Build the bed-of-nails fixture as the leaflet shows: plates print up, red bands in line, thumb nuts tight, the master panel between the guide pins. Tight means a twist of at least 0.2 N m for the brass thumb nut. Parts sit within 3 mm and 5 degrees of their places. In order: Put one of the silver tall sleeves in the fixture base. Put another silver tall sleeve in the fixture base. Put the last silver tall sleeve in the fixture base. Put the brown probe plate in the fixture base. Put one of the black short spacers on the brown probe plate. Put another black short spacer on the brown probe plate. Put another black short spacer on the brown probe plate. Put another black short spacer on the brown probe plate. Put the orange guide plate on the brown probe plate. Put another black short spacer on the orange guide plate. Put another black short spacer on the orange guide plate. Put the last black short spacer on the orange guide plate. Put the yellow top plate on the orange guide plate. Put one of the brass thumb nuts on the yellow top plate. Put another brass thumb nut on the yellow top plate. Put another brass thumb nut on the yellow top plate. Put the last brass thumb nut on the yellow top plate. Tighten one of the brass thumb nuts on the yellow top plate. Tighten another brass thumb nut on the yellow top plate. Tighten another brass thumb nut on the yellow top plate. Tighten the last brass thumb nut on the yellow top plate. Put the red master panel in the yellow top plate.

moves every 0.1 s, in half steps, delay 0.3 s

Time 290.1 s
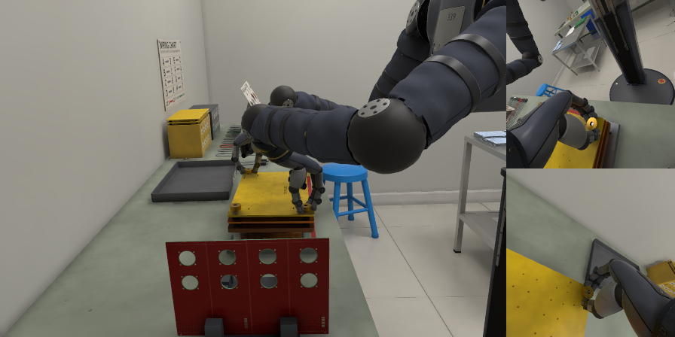C517 R493585530499600499406500533018t514529624i524562625m506561625r490543556l478542550e587560559 L525585457500600500415499447017t515470624i523438625m506438625r490457556l478459551e542530378

R501500497502452499500t502497499i500506500m500505499 L502500499498452501500t500503500i500495500m500495500r500500501
R500500500502410499500t502495499i500505500m500507499r500499502l500499501 L503500501498410501500t500504500m500495501r500501502l501502503e534512430
R502500499502392499500t501497500m500505500r500498506l500499504 L500500500500394500500i500497501r500502506l500502505
R502500499500390500500r500499504l501498507 L500500500501390502500r500501504l500501504
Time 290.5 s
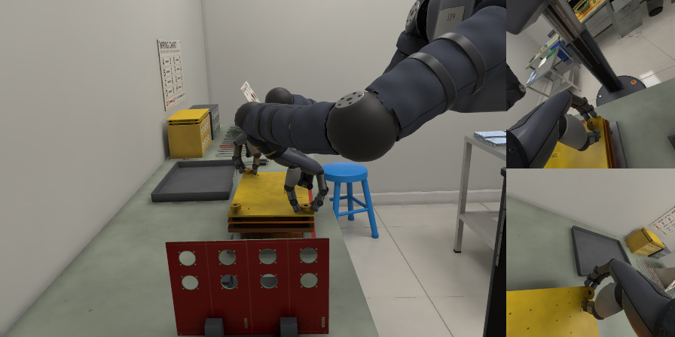C517 R492585530500600499419500558024t513526625i524565625m506564626r490543556l478542550e582564546 L525585457500600500404500473023t515473624i524435625m506435625r490457556l478459551e537529388

R500500500498392501500t500501500r500499506 L500500500501392502500i500499500r500501506l500500502
R499500503498394501500r500499505l500500502 L499500498501394502500m501499500r500501505l500499503
R499500503498396501500r500499505l500500502 L500500500503396501500e569538454
R499500503498396501500t500501500r500500502 L501500502503396501500e589580484
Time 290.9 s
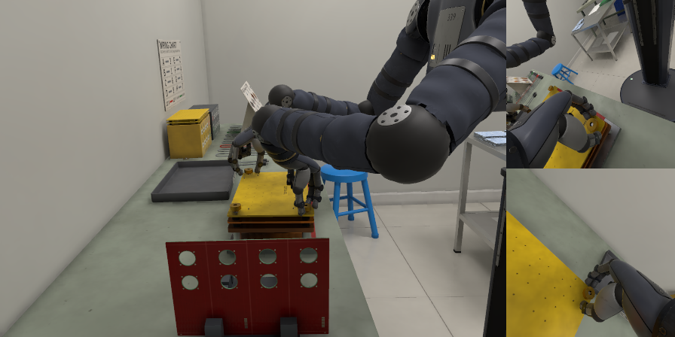C517 R493585530500600501401501483032t515522624i524569625m506570625r490541560l478540556e587557565 L525585457500600499451499413031t515476624i524431626m506431625r490459561l478460555e546531371

R500500500499392498500r500500501 L501500502501394502500r500500501l500500501e597598516
R500500500499390498500 L497500499499390503500e584588535
R499500498498390501500l500499501 L497500499499388503500l501501502
R497500499498390501500t500502500i500497500m500497500l501499501 L497500499499388503500t500497500i500503500m499503500
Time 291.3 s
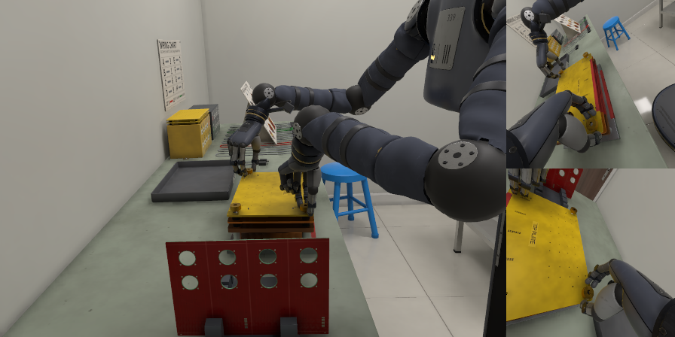C517 R493585530500600501443501418031t515524624i524570625m506570625r490540565l478540558e580546575 L525585457501600499528499404031t515476624i524431625m507430625r490460565l478460558e561540362

R498500501499390498500t500504500i500496500m500495500 L498500501499390503500t500495500i500504500m499505500
R500500500501396497500i500496500m500495500 L498498501499394503500i500504500m500505500
R500498500502432499500t500503500i500496500m500495500 L500498500498430501500t500496500i500504500m500505500
R500498500502474499500t500503500i500496500m500496500 L502498499498474501500t500496500i500504500
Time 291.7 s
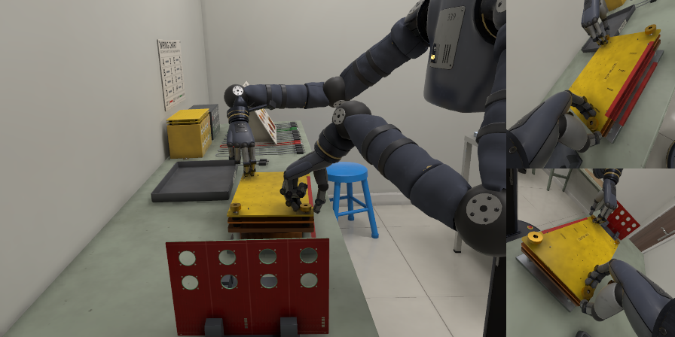C517 R492585530499600500523500403028t515525624i524568625m506568625r490540566l479539559e563538568 L525585457500600500590499456028t515475624i524432625m506432625r490460566l479461559e576558373

Rt500503500i499500500 Lt500495499i500502500m500503499
Rt500499500i500499500m500499500 Lt501479493i498509497m500509496r500500498l500500498
R500500500500506500500t501513496i499493498m500494497r500500499l500500499 L500500500500504500500t503469486i498514494m499515492r500500497
R500500500500542500500t503525491i498486496m499488495r500500497l500500497 L500500500500542500500t502474489i498513495m499514493l501500497
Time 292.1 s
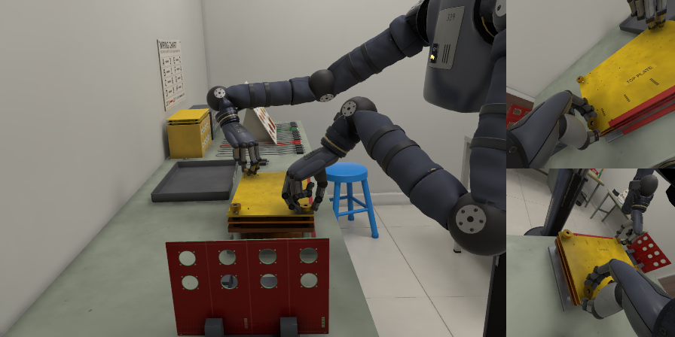C517 R492585530500600500560500420020t515528624i524565626m506563625r490540566l479539559e551532559 L525585457500600500600500496020t516471625i524436625m506436626r490460566l479461560e582566387

R500502500500584500500t502522492i498488496m499490495 L500500500500584500500t502475490i498513496m499514494r500500497e472454412
R502500499500604500500t503520493r500500497l501500497 L500498500500604500500r500500497l501499498
R502500499498610501500t503522493i498488496r500500497l501501498 L500500500500610500500t501476491i498512496m500513495r500500497l500500498
R500500500498610501500t504523492l501501498 L500500500502610499500t501478492i499511496m500512495r500500497l500500498
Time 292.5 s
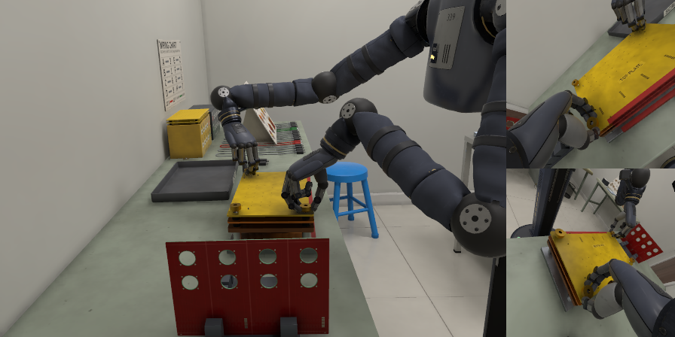C517 R492585530500600500540500409016t514531623i524564625m506560624r491540564l479539558e554533561 L525585457500600499597500474016t516468623i524438624m506437624r490460563l479461557e581565384

R502500499500610500500m500492497r499500497l500500498 L502500499501610497500t500479493i499509497m500511496r500500497l500500498
R501500497499608503500t505520493i499489496m500493497l500500498e575538515 L500500500501608497500t500481494m500510497l500499498
R500500496499606503500t505518494i499491497m500494498r500501497l500500498e563554483 L500500500503606497500t500484495i499507498m500509497r500499498l500499498e442464513
R500500496498606501500t505517495l500501498 L500500500504606498500t500484495i499506498m500508497l500499498
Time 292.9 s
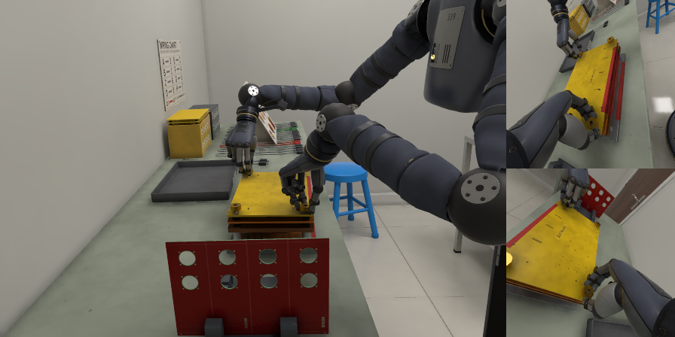C517 R493585530501600501460501408016t513531624i524563625m505560624r491540561l479540555e572542572 L525585457499600498547499412016t516469624i524438625m506437625r491460560l479460554e570550365

R498500496500608500500i498492498r500501498e531554447 L500500500502608499500t500485496i499505499
R498500496501610502500t506516495m500494498r499501498l500501499 L500500500500610500500t500486496m500507497r499499499l500499499
R498500496501610502500t505514496i498494498m500496498 L500500500499610498500t500488497i499504499m500506498
R498500496500610500500t502506498i500497499m500498499r500501500 L500500500499610498500t500495498i500502499m500503499r500499500
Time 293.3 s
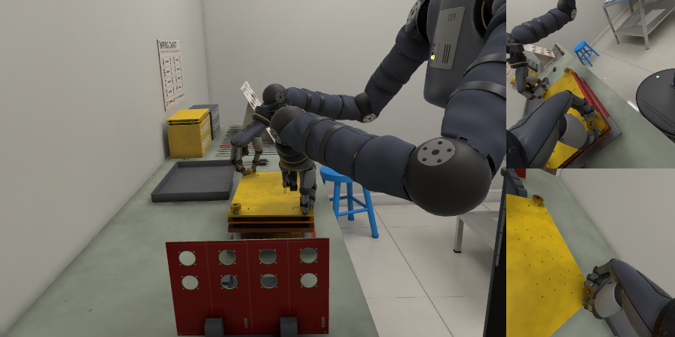C517 R493585530500600500406500466016t513530624i524563625m506560624r490541558l479540552e586552571 L525585457499600499468499405017t515469624i524438625m506437625r491459557l479459552e557541367

R498500496502608499500t499500500i501500500m500501500r501499501l500499501 L500500500499606498500t500500499i500499500m500499500r501501501l500501500
R498498496502574499500t500499500i501502500m500502500 L500500500499572498500t500501500i500498500m500498500
R500498496503526501500t501498500i500504500m500503500 Lt500502500i500497500m500496500
R501500497502468499500t501497500i500505500m500504500 L503500501498468501500t499503500i500496500m500496500
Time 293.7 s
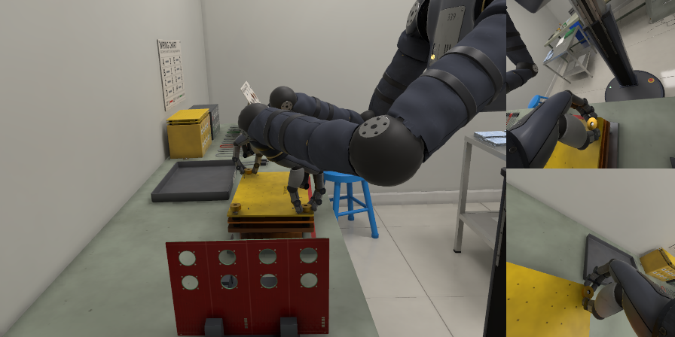C517 R493585530500600499411500546018t512529624i524563625m506560624r490542557l478541551e586562553 L525585457500600500408500460018t515471624i523438625m506437625r490459557l478458551e543536383

R501500497502420499500t502496500i500504500m500507500r500500503l501500502 L503500501499418503500t499505500i500495500m500495500r500501502l500500501
R502500499502396499500t502497500i499503500m500506500r500499504l500500503e527468600 L502500499501396502500r499499504l501501505
R502500499500390500500l500499503 L499500498500390500500t500502500i500497500r499499505l500500504
R500500500498390501500t501499501m501501501r499500505 L499500498500390500500r499500504l500501503
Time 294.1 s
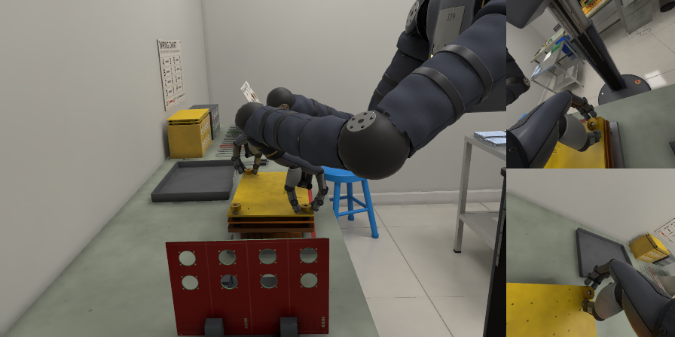C517 R492585530500600500412500548025t513526624i524567625m506565625r491540558l478540552e584564547 L525585457500600499407500462026t516474624i523434625m506433625r491460558l478459551e541535388

R499500503498390501500t501500501l500500502 L500500500501390502500r500501503l500500502
R499500503500392500500i500501500l501500502e469448549 L500500500501390502500r500500502
R501500502499394498500r500500502 L500500500503394501500r500500502l500500502e567532468
R500500500497392499500l500500502 L500500500501394502500r500500502e572552494
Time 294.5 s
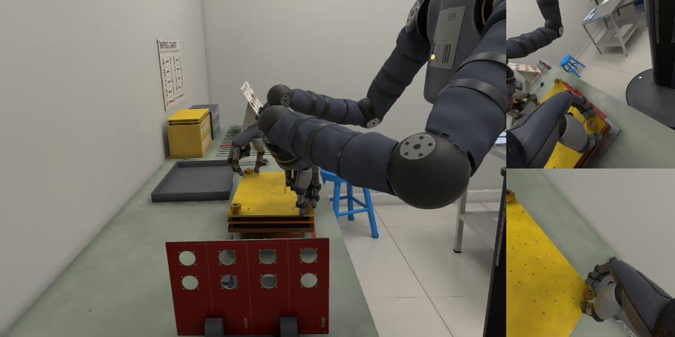C517 R493585530500600501405500469031t515524624i523569625m506570625r490540563l478539556e587555567 L525585457500600499465499406031t515477624i523430625m506430625r490460563l478460556e553540371

R500500500497390499500r500500501l500500502 L498500501501392502500l500500502
R500500500498390501500 L498500501501390502500l501500501
R500500500498390501500t500503500m500498500 L498498501499388503500t500499500m500501500l501501501
R498500501499390498500t500506500i500496501m500495500 L498498501499388503500t500495500i500504500m500504500
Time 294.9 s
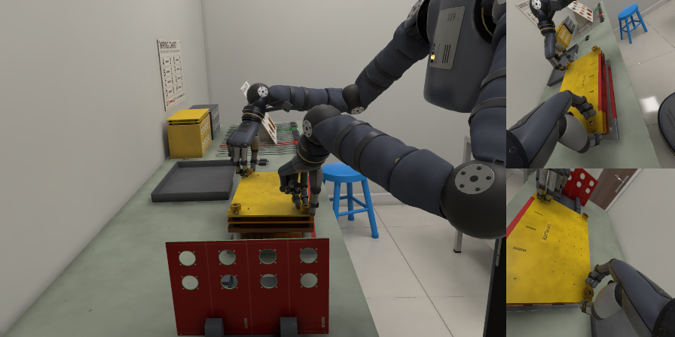C517 R493585530500600501458501409031t515524625i523570625m506569625r490540566l479539558e577545574 L525585457501600499543499410031t515477624i523430625m506430625r490460566l478460558e567547364

R497500499501392497500t500506500i500496500m500495500 L498498501499390503500m500505500
R500498500502424499500t500505500i500495500m500495500 L500498500499422503500m500505500
R500498500502468499500t500503499i500498500m500499500 L502498499498466501500t500496500i500504500m500504500
Rt500515495i499494498m499494497r500500498l500500499 Lm500499500
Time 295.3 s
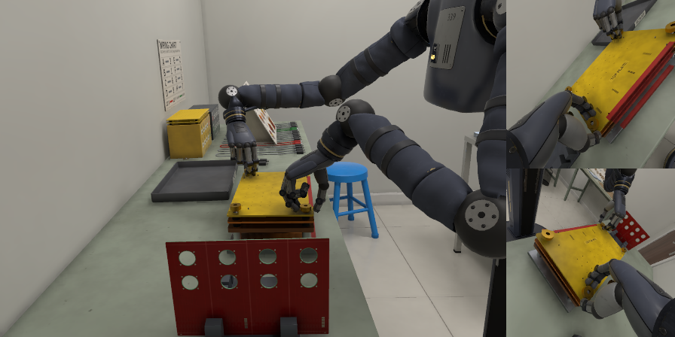C517 R493585530499600499539500408025t515528625i523568626m506566625r490540566l479539559e559537565 L525585457501600500596499471027t515474624i523432625m506433625r490460566l479461559e579561377

Rt501523492i499490497m499490496r500500497l501500497 L500500500t500499500i500499500m500501500
R501500497500502500500t501523491m499490495 L500500500t501486496i499506498m500508497r500499498l500499499
R501500497500534500500t501525491i499490497m500489495r500500497l501501497 L500500500500532500500t502475491i498511496m499513495r500500497l501500497
R501500497500578500500t501524491r500500497 L500500500500578500500t502477491r500500497l501500497
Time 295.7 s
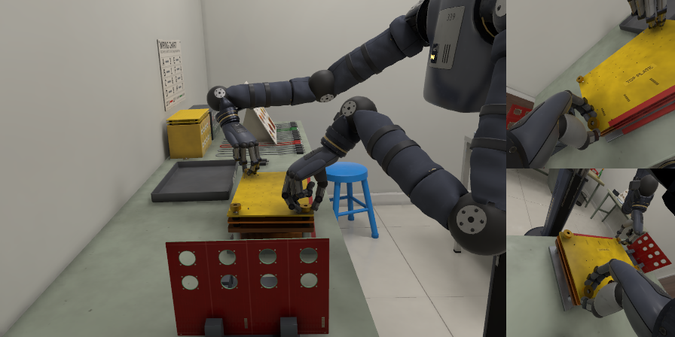C517 R493585530500600500560500420018t516530624i523564625m506563625r490540565l479539559e551532558 L525585457500600500600500496021t515471624i524435625m506435625r490460566l479461559e582567388

R501498497500602500500l500500498 L502500499500604500500t502477491i499511497m500511495r500500497l501500497
R501500497500608500500t502522491i498492497m500491496r500500497l500500498 L500500500502610499500t502475490i499512496m500512495r500500497
R499500498498610501500t502521493i498493498l500500498 L500500500502610499500t502474490i499513496m500513495r500500497l500500498
R499500498499612503500t502520493i499494498m500492497r500501497l500501498 L502500499502608499500r500500497l500500498
